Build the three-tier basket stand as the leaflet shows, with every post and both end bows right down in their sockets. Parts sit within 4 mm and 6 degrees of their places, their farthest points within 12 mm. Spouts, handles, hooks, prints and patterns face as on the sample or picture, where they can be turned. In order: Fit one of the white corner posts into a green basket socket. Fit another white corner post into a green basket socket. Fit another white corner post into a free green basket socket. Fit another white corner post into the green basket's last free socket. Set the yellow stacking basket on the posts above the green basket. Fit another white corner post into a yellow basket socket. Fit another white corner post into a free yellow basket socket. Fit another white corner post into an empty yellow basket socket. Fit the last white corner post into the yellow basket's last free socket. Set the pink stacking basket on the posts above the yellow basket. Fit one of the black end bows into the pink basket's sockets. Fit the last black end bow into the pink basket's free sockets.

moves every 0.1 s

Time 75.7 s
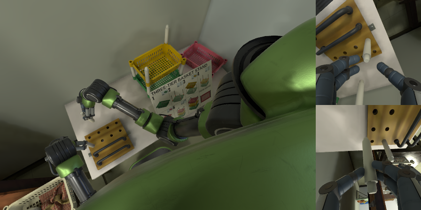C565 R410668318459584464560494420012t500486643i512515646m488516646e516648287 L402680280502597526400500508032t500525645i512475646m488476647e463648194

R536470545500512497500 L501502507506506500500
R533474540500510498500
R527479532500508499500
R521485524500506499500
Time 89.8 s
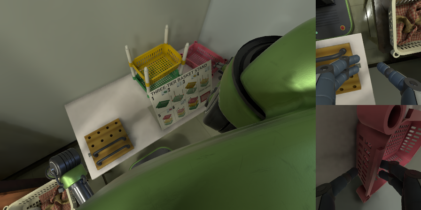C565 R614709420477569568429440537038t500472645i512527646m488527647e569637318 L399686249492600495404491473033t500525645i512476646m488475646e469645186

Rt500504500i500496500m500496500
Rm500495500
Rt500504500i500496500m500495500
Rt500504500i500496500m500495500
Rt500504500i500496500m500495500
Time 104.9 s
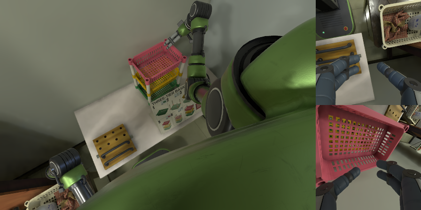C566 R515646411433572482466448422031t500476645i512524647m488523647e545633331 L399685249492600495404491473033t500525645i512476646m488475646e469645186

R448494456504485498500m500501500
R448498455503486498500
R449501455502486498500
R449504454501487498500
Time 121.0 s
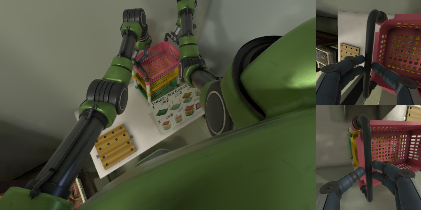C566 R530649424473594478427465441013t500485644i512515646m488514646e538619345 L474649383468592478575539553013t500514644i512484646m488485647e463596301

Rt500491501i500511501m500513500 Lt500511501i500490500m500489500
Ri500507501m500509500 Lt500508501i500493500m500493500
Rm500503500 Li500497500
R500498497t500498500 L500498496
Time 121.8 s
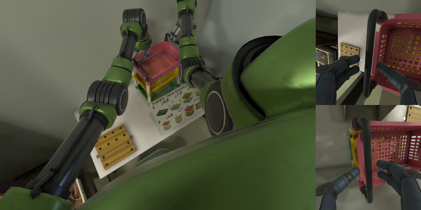C566 R530649424473594478427465441032t500475645i512524647m488524646e538620344 L474649383468592478575539553031t500525645i512476646m488476647e463597300

R503487501 L503487499t500505500i500496500m500496500
R506476502502500500500t500495500i500505500m500504500 L506474500502499499500t500513500i500487500m500487500
R506470498506499499500t500487500i500513500m500512500 L504466494504498495500t500518500i500482500m500482500
R505472491510498497500t500482500i500518500m500518500 L499467484507498491500
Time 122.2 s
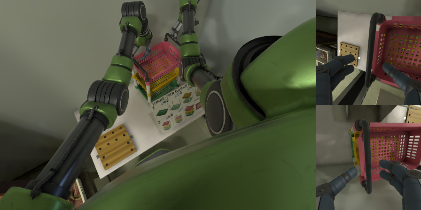C566 R532642424474595482427468440047t500467645i512532647m488531647e538618345 L476641382471594480576535555059t500539645i512463647m488462647e464596300

R502475483513496496500 L491472472508497488500t500508500
R499477471516495494500 L481480458509497487500
R496482457517495494500 L473490445507497487500
R494490444516495493500 L468502437506498489500
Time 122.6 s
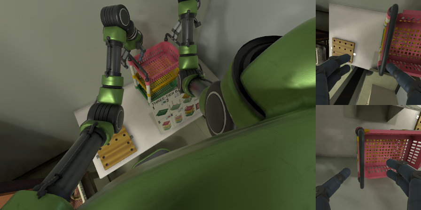C566 R532635414481598499429485431069t500457645i512542647m488543646e537628336 L470635369486599490578517560069t500544645i512458646m488458647e457615290

R493498438513496493500 L468510436504499491500
R494508437509497494500 L469519438502499493500
R495517438505498495500 L470524441501498494500
R496526441501499495500 L472528443500498495500
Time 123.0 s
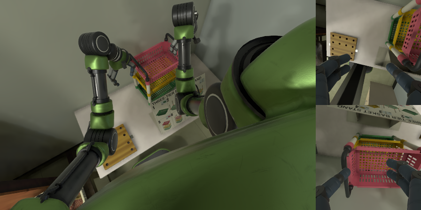C566 R531638394488599510431499428069t500456645i512542647m488543646e535641317 L460641349495600494578508562069t500544645i512458646m488458647e449633273

R496532444499500495500 L474527448500498496500
R497536447498500495500 L479523457500499497500
R498538448498500496500 L485517469500499498500
R500539449497501496500 L492509482
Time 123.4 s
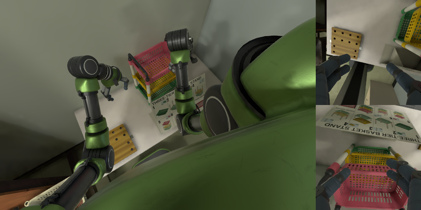C566 R530650376493599508431501428069t500456645i512542647m488543646e537649296 L453649335499600494577504564069t500544645i512458646m488457647e445642258

R501540450497501496500
R502540451497501495500
R503540452498500495500
R504539453499500495500
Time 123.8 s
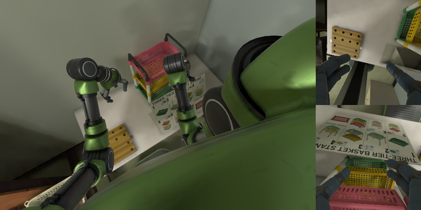C566 R530665359499600506430504428069t500456645i512543647m488543646e542652275 L452649334499600494577505564069t500544645i512458646m488457647e445643256

R505535456499500496500
R504528464499500497500
R503519474499500498500
R502511486
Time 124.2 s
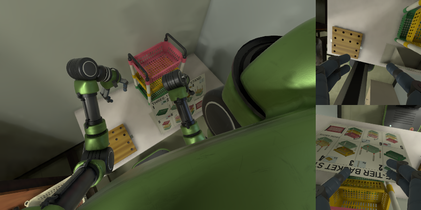C565 R532674348503600505430505428069t500456645i512543647m488543646e549651259 L452649334499600494577505564069t500544645i512458646m488457647e445643257

hold
hold
hold
hold
hold
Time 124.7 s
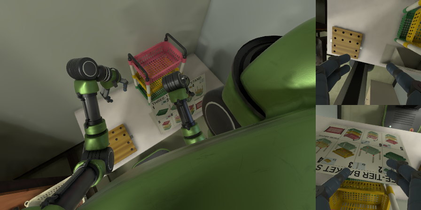C566 R532675347503600504430505428069t500456645i512543647m488543646e549650257 L452649334499600494577505564069t500544645i512458646m488457647e445643257

hold
R500500500 L500501499
L500501500
L500501500
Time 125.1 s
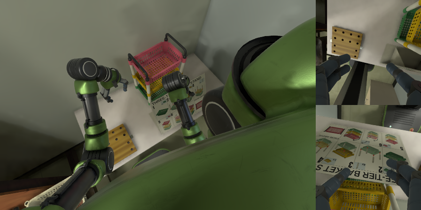C566 R532675347503600504430505428069t500456645i512543647m488543646e549650258 L452650335499600494577505564069t500544645i512458646m488457647e445643257

hold
hold
hold
hold
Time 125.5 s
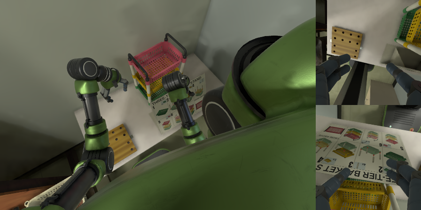C566 R532675347503600504430505428069t500456645i512543647m488543646e549650258 L452650335499600494577505564069t500544645i512458646m488457647e445643257

hold
hold
hold
hold
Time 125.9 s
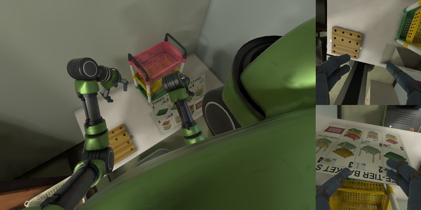C566 R532675347503600504430505428069t500456645i512543647m488543646e549650257 L452650335499600494577505564069t500544645i512458646m488457647e445643257

done
